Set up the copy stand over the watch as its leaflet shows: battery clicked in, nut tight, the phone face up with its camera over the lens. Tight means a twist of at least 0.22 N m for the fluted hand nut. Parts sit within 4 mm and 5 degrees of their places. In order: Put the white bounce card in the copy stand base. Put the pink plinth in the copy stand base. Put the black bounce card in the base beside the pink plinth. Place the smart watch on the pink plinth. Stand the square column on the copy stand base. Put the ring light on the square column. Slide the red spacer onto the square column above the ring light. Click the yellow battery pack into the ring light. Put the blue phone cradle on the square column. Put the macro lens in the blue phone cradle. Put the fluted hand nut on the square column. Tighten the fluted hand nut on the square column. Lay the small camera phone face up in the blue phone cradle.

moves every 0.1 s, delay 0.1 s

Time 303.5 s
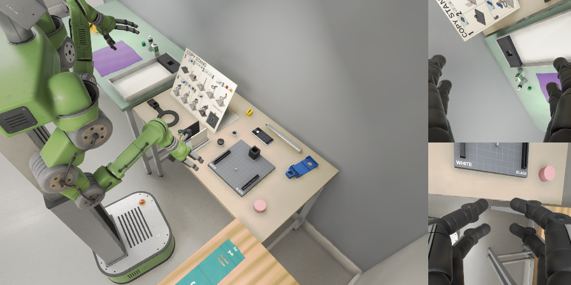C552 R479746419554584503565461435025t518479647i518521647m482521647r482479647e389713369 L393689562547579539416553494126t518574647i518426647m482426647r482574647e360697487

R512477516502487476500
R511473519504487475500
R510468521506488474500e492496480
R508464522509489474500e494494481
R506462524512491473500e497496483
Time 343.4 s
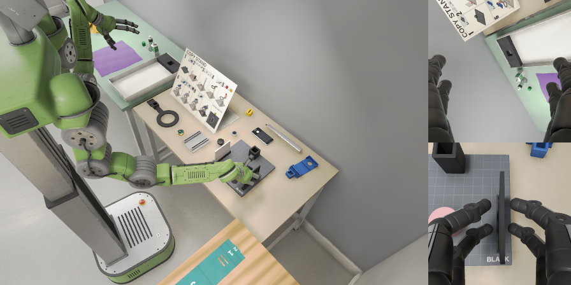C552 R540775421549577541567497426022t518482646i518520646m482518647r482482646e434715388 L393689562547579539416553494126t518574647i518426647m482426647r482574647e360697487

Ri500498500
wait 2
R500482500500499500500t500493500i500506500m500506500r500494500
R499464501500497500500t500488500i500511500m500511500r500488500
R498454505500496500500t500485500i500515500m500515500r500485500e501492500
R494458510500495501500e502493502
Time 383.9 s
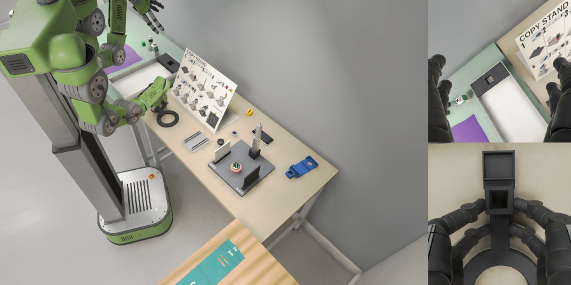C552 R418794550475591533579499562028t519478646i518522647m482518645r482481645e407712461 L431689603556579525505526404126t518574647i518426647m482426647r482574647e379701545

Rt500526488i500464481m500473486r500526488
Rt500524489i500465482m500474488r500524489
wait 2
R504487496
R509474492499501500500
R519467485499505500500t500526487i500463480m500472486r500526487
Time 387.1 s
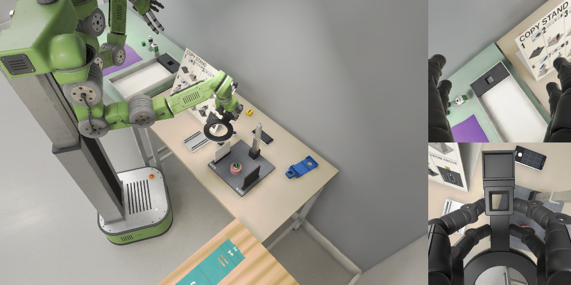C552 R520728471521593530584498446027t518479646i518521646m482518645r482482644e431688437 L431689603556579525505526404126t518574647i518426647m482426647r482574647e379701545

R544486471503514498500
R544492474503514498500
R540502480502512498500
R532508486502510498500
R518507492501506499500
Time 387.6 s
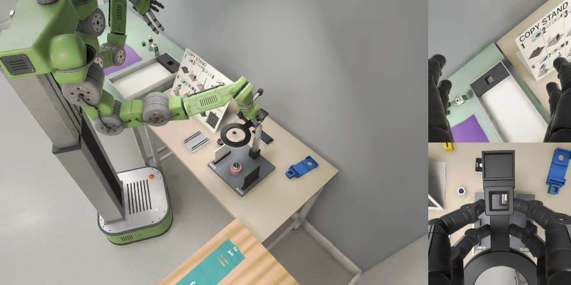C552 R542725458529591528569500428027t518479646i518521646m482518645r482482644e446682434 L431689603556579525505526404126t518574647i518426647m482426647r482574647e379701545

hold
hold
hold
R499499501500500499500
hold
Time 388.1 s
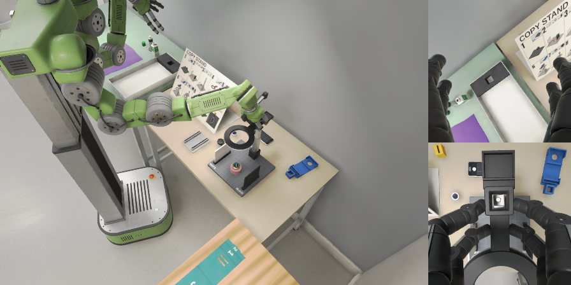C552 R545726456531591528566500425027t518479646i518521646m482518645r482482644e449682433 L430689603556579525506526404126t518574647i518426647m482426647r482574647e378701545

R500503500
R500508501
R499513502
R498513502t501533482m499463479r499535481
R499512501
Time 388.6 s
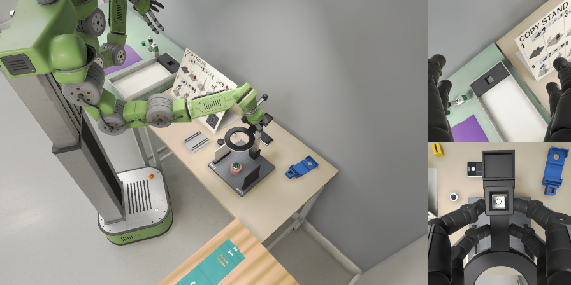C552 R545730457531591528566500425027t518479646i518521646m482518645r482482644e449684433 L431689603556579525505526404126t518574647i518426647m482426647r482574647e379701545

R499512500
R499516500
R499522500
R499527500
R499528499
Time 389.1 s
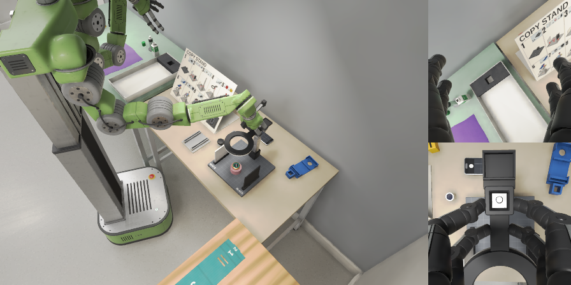C552 R545739458531591528566500425027t519479646i518522646m482517645r482482644e449687434 L431689603556579525505526404126t518574647i518426647m482426647r482574647e378701545

R499529499
R500528500
R499521500
R499509500
hold
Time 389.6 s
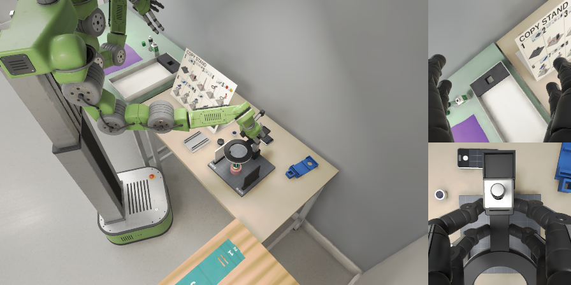C552 R546752457531591528566500425027t519479646i518522646m482517644r482482644e449692434 L431689603556579525505526404126t518574647i518426647m482426647r482574647e379701545

R499501500e499512500
hold
Rt500518493i500473489m500480492r500519493
Rt500501500i500499500m500499500r500501500
Rt500499500i500501500m500501500r500499500
Rt500499500i500501500m500501500r500499500
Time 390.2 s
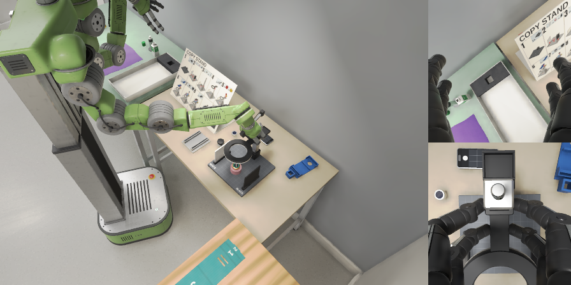C552 R546752457532591528566500425028t519478646i518522646m482518645r482481645e449692434 L430689603556579525505526404126t518574647i518426647m482426647r482574647e379701545

R499502500t500499500i500501500m500501500r500499500
Rt500498500i500502500m500502500r500498500
Rt500491500i500509500m500511501r500489501
Rt499490500i500510500m500513501r500488501
Rt499493500i500507500
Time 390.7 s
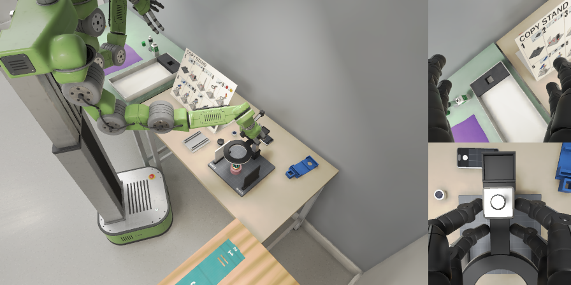C552 R546753458531591528566500425037t519474646i518527647m482522645r482477645e449692434 L431689603556579525505526404126t518574647i518426647m482426647r482574647e379701545

Rm500505501e499511501
Re500510500
hold
hold
hold
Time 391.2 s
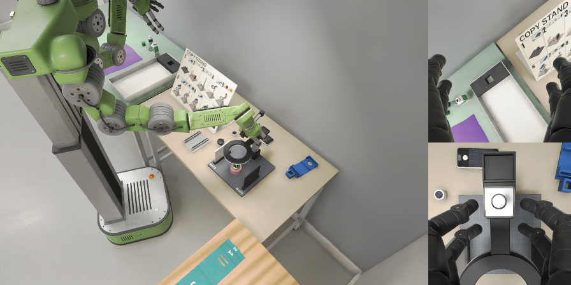C552 R545753458531591528566500425051t518467646i518533647m482533647r482467646e448695434 L431689603556579525506526404126t518574647i518426647m482426647r482574647e379701545

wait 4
R498499499
hold
hold
hold
R499484499t500501501i500499500e501488500 Lt500494500i500506500m500506500r500494500
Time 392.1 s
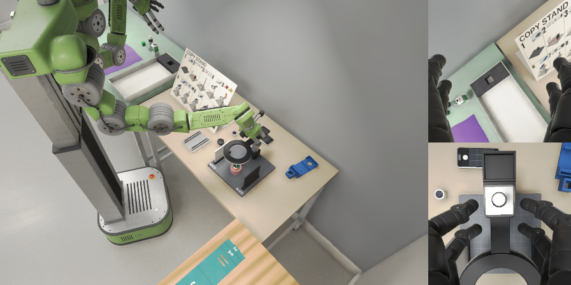C552 R545753457531591528566500425051t518467646i518533647m482533647r482467646e448695434 L431689603556579525505526404126t518574647i518426647m482426647r482574647e379701545

R499467499499499499500e500484500 Lt500489500i500511500m500511500r500489500
R497455498498496495500t500501500 Lt500488500i500512500m500512500r500488500
R492456497497492493500 Lt500491500i500511500m500511500r500489500
R487458500497490492500 Lt500493500i500511500m500511500r500489500
R480464505496490492500 Lt500495500i500511500m500511500r500489500
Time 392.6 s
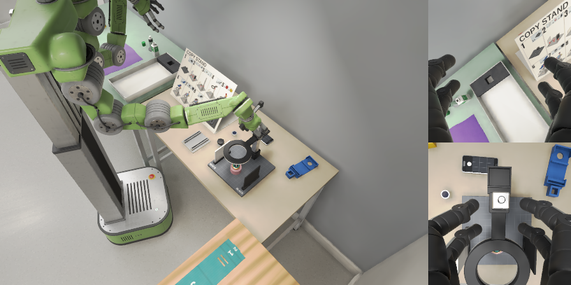C552 R544737457535590527570494429049t518468647i518533647m482533647r482467646e445691433 L431689603556579525505526404106t518561647i518439647m482439647r482561647e378701544

R471469514496490491500 Lt500495500i500511500m500511500r500489500
R465471520495489490500 Lt500494500i500511500m500511500r500489500
R461472524494488490500 Lt500493500i500511500m500511500r500489500
R460474525494488491500 Lt500492500i500511500m500511500r500489500
R459475524494488491500e469508504 Lt500491500i500512500m500512500r500488500e500499501
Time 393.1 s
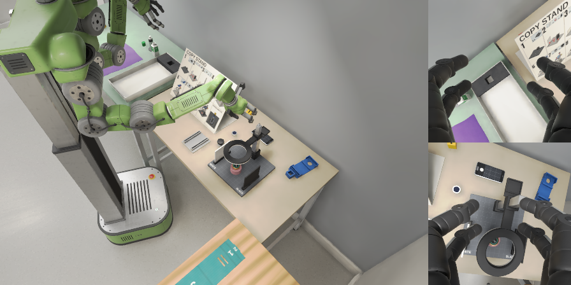C552 R530721465545585527579475445049t518468646i518533647m482533647r482467646e430693435 L431689603556579525505526404081t518552647i518455647m482455647r482545647e378701544

R457476522493488492500 Lt500491500i500511500m500511500r500489500
R455478518492489492500 Lt500491500i500505500m500505500r500495500
R454481514493489493500 Lt500490500i500504500m500504500r500496500
R455488506493489493500 Lt500496500
R457494498493490494500 Lt500492498i500516496m500516496r500484496
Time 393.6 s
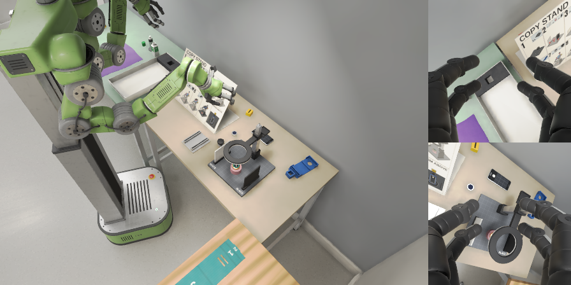C552 R509709476553581526583456465049t518468646i518533647m482533647r482467646e412696436 L431689603556579525505526404055t518538647i518467647m482467647r482533647e379701544

R463502490494492495500 Lt500497500i500501500m500501500r500499500
R471507486495493496500 Lt500495499i500505499m500505499r500495499
R484507490496496498500 Lt500498501i500493502m500493502r500507502
R494503495 Li500496501m500496501r500504501
hold
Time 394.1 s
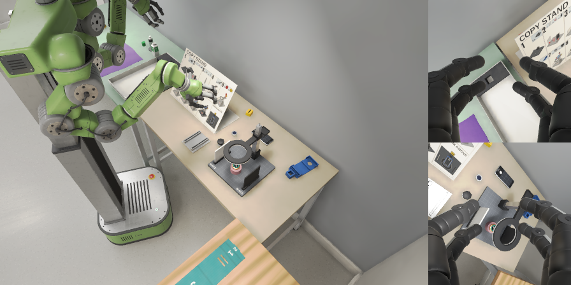C552 R492709473557578525582446481049t518468646i518533647m482533647r482467646e396700430 L430689603556579525505526404041t518531646i518474646m482474646r482526646e379701545

Li500498500m500498500r500502500
hold
hold
L502496502507502502500
L505493505515504505500
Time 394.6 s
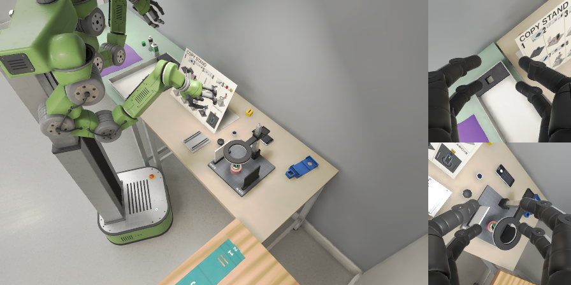C552 R492709472557579525582446482049t518468646i518533647m482533647r482467646e397700430 L431689603556579525505526404045t518530647i518470647m482470647r482530647e379701545

L507491506518505506500
L508492507518505506500
L509492508519505506500
L509492508519505506500
L510492508518504506500
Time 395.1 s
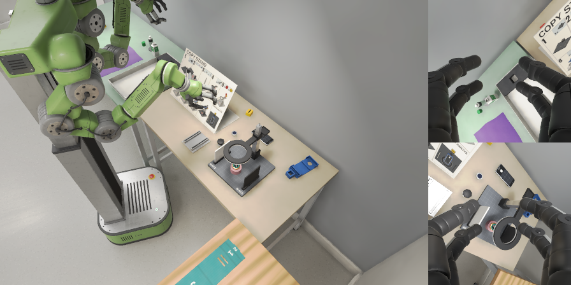C552 R492709472557579525582446482049t518468646i518533647m482533647r482467646e397700430 L434685608552574543494553416045t518530647i518469647m482469647r482531647e382704545

L511492509518504506500
L511492509519504506500
L512493509519505506500
L513493509519505506500e503509493
L513494508518505506500
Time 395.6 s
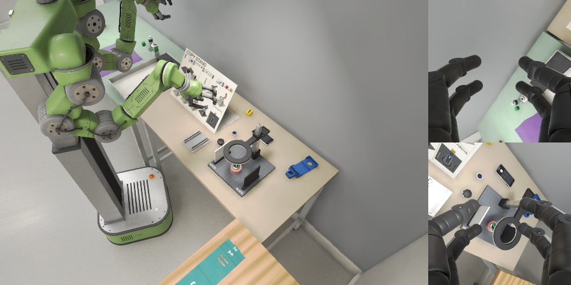C552 R492709472557579525582446482049t518468646i518533647m482533647r482467646e397700430 L441681613549562562481577439045t518530647i518469647m482469647r482531647e386709544

L513494508518504506500
L514495508519504506500
L515495507519504507500
L515496506518505507500
L515496506518505507500
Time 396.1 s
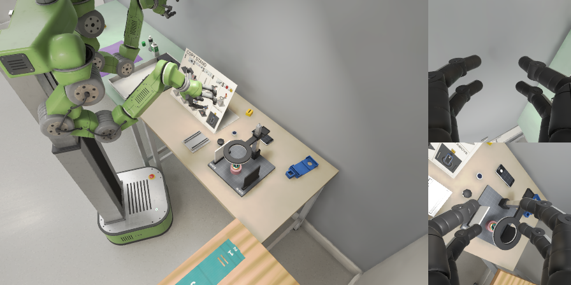C552 R492709472557579525582446482049t518468646i518533647m482533647r482467646e397700430 L449678618548544576467589468045t518530647i518469647m482469647r482531647e387714540

L515497506519505506500
L515497505519505506500
L515498504518505507500
L516499503518505507500
L516500503518505507500
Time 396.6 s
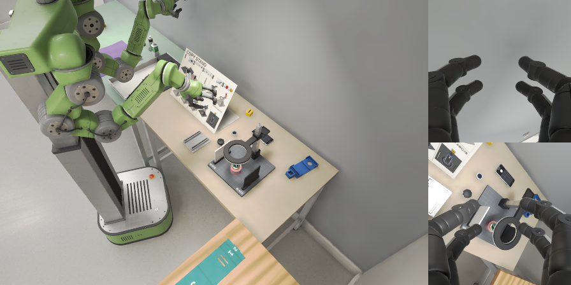C552 R492709472557579525582446482049t518468646i518533647m482533647r482467646e396700430 L457676622551525583455589501045t518530647i518469647m482469647r482531647e386719537

L516500502519505506500
L515500502519505506500
L514501500518505507500
L513502500518504507500
L513502500519504506500
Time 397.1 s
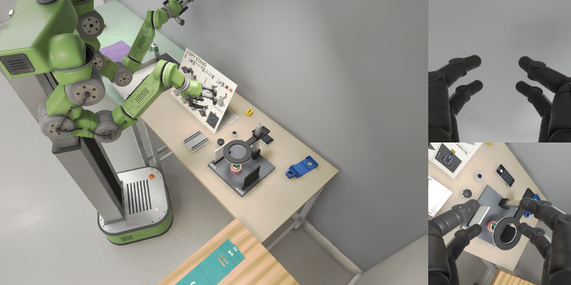C552 R492709472557579525582446482049t518468646i518533647m482533647r482467646e396700430 L466676623556504583446578533045t518530647i518469647m482469647r482531647e384722535

L513503500519505506500
L512504499518505507500
L511504499518504507500
L510503499519504507500
L509503499519504506500
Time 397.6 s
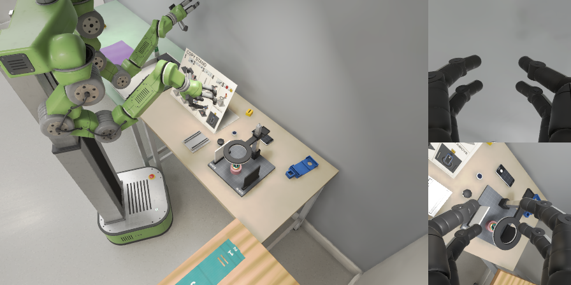C552 R492709472557579525582446482049t518468646i518533647m482533647r482467646e396700430 L474678623563485576442556559045t518530647i518469647m482469647r482531647e381725533

L506504499516503505500
L505503498512502504500
L504502498511502503500
L504503499511502503500
L502502499510502503500
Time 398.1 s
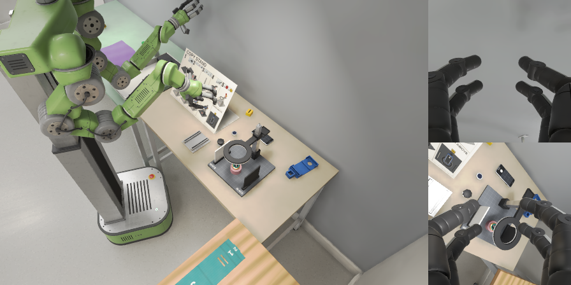C552 R492709472557579525582446482049t518468646i518533647m482533647r482467646e396700430 L478679622568471567441533574045t518530647i518469647m482469647r482531647e381726533

L502501498510502504500
L502501498511502504500
Re505511502 L502504498513503505500
L503505497516503505500
L505504497518502506500
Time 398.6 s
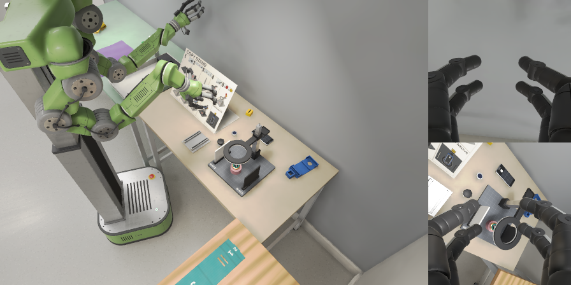C552 R492709472557579525582446482049t518468646i518533647m482533647r482467646e395699429 L479680622572463559442513580045t518530647i518469647m482469647r482531647e379713532

L504504498519502506500
L503504498519502506500
L501504497519501505500
L501503497520501505500
L501503497520501505500
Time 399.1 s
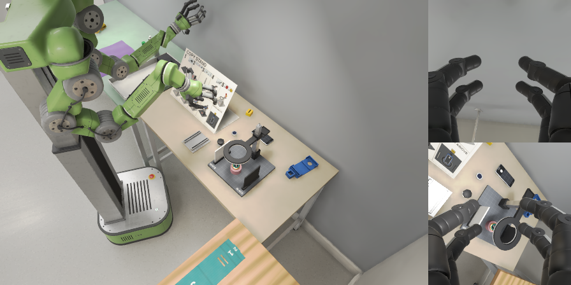C552 R492709472557579525582446482049t518468646i518533647m482533647r482467646e397700430 L482683620578453542445480581045t518530647i518469647m482469647r482531647e381714536

L502503497519501505500
L502503496519500505500
L502504496519500505500
L501504496519500505500
L501502497513501503500
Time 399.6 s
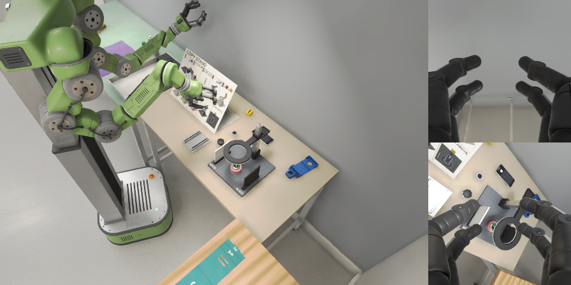C552 R492709472557579525582446482049t518468646i518533647m482533647r482467646e397700430 L483685618582448524448449569045t518530647i518469647m482469647r482531647e384715542

hold
L499499498501500500500
hold
hold
hold
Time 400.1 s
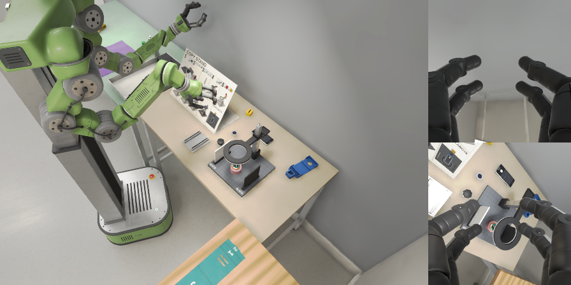C552 R492709472557579525582446482049t518468646i518533647m482533647r482467646e397700430 L484686617584448518450440562045t518530647i518469647m482469647r482531647e385715544

hold
L500499500
hold
hold
hold
Re503505502 L500501497508500502500e502506505
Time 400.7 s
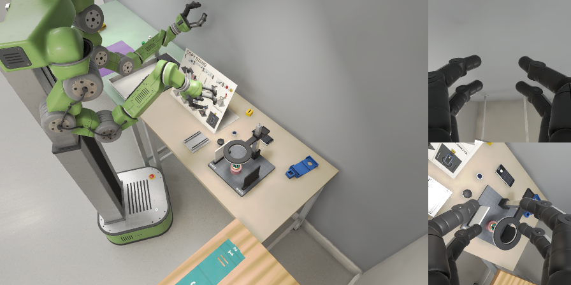C552 R492709472557579525582446482049t518468646i518533647m482533647r482467646e397700430 L484686617584448518450440562045t518530647i518469647m482469647r482531647e386715544

L501503496516500504500
L502504496519501505500
L503503495520501504500
L503506495520501504500
L503505495520501504500
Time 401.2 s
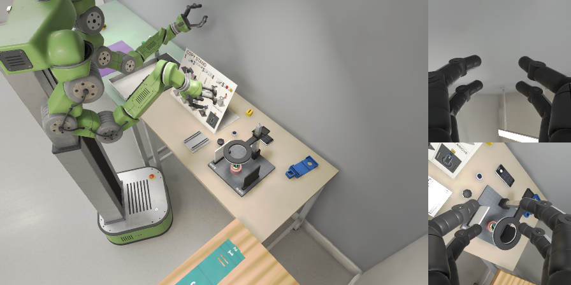C552 R492709472557579525582446482049t518468646i518533647m482533647r482467646e397702430 L485687615586450504454424546045t518530647i518469647m482469647r482531647e387716549

L502505495519501504500
L502505494520501504500
L503506494520501503500
L504505495520501503500
L503506495519502503500
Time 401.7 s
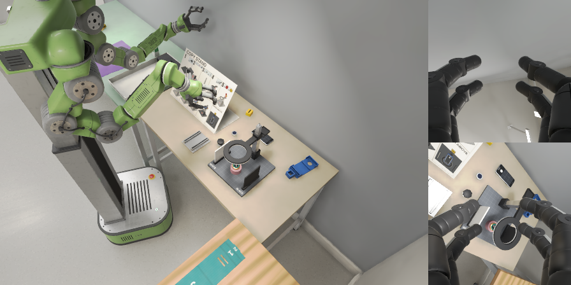C552 R492709472557579525582446482049t518468646i518533647m482533647r482467646e397702430 L487691613589456486459410516045t518530647i518469647m482469647r482531647e390714556

L503506495519502503500
L503507494519502503500
L503507494520503503500
L503507494520504503500
L504507495520504502500
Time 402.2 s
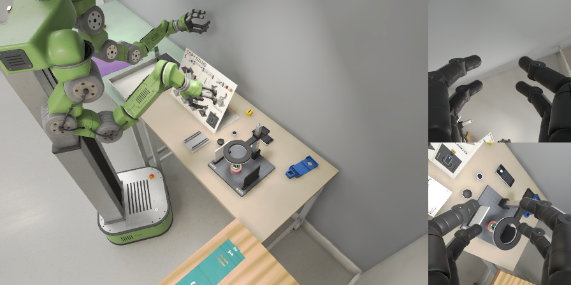C552 R492709473557579525582446482049t518468646i518533647m482533647r482467646e397702430 L489696610590468470462408486045t518530647i518469647m482469647r482531647e393711562

L504507495520504502500
L503507495520504502500
L503507494520504502500
L503507494519505501500
L503507494519506501500
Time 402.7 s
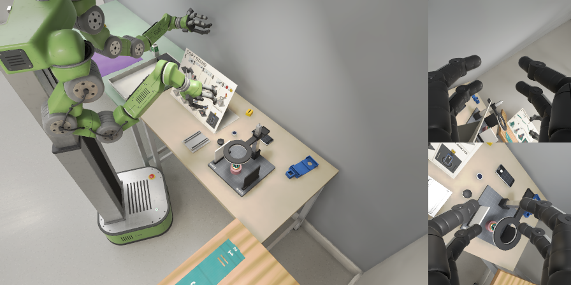C552 R492709473557579525582446482049t518468646i518533647m482533647r482467646e397702430 L491700607588483455462418457045t518530647i518469647m482469647r482531647e397706569

L503506495519506501500
L503507496519506501500
L502507496519507501500
L502507495519507501500
L502506495519508501500
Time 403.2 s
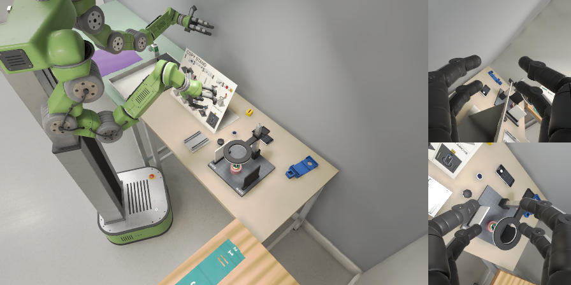C552 R492709473557579525582446482049t518468646i518533647m482533647r482467646e397702430 L493705605582501443457436436045t518530647i518469647m482469647r482531647e401700575

L502506496518508500500
L501505496518509500500
L501506496518509500500
L502504496518509500500
L502504496517510500500
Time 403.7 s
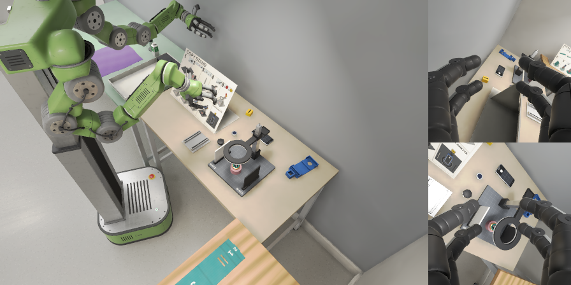C552 R492709473557579525582446482049t518468646i518533647m482533647r482467646e397702430 L494710603573521435446459426045t518530647i518469647m482469647r482531647e406694579

L501503497517511500500
L500503497517511499500
L501503497517511499500
L501503497516512500500
L500501497516512500500
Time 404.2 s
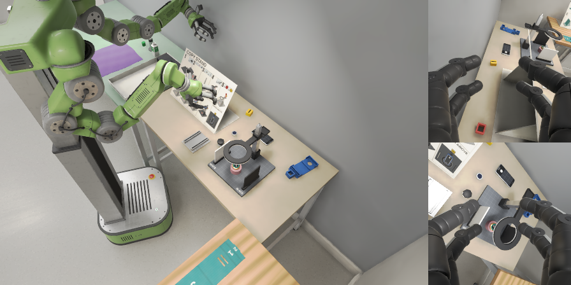C552 R492709473557579525582446482049t518468646i518533647m482533647r482467646e397702430 L494713602561539431431483429045t518530647i518469647m482469647r482531647e411687582

L500500497516513499500
L500500497515512499500
L500499498509508500500
L499499498504503500500
L499499499501500500500
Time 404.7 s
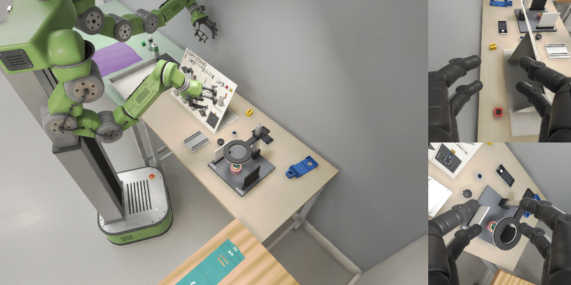C552 R492709472557579525582446482049t518468646i518533647m482533647r482467646e397702430 L495714602548556432418500442045t518530647i518469647m482469647r482531647e417681584

hold
hold
L499498498
hold
L499500498
R499504499e501504501 L499503498e501504501
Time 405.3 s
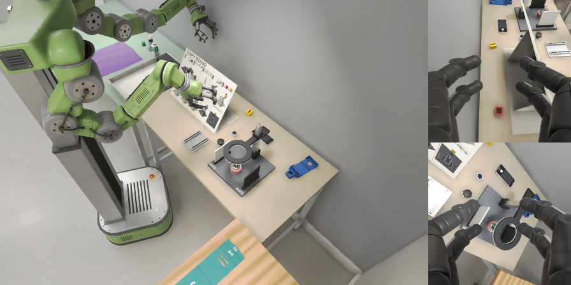C552 R492709473557579525582446482049t518468646i518533647m482533647r482467646e397702430 L495714602548556432418500442045t518530647i518469647m482469647r482531647e417681583

R499509499e501509501 L499508498e501509501
R499514499e501514501 L499512498e501514501
R499517499e501518501 L499517499e501517501
R499522498e501522500 L499521499e501521501
R499526498e500524500 L499525498e501523500
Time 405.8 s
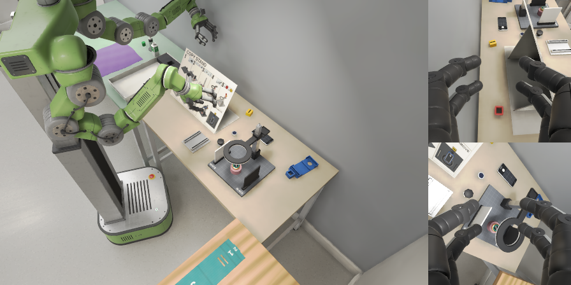C552 R492715473557579525582446482049t518468646i518533647m482533647r482467646e397707430 L495720602548556432418500442045t518530647i518469647m482469647r482531647e417686583

R500526498e500524500 L499525498e501523500
R499525499e500523500 L499524498e501522500
R499522499e501522500 L499521499e501521501
R499522499e501522501 L499521499e501522501
R499523498e501523501 L499523499e501523501
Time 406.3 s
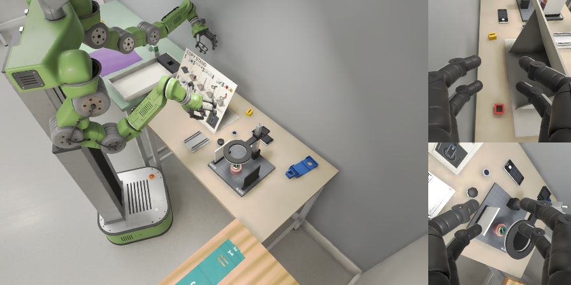C552 R492728473557579525582446482049t518468646i518533647m482533647r482467646e396719430 L495733602548556432418500442045t518530647i518469647m482469647r482531647e417698583

R499524498e501524501 L499523498e501523500
R500522499e502523501 L499521498e501522500
R500521499e502522501 L499520498e501521500
R499520499e501521501 L499520499e501521501
R499521499e501522500 L499521499e501522501
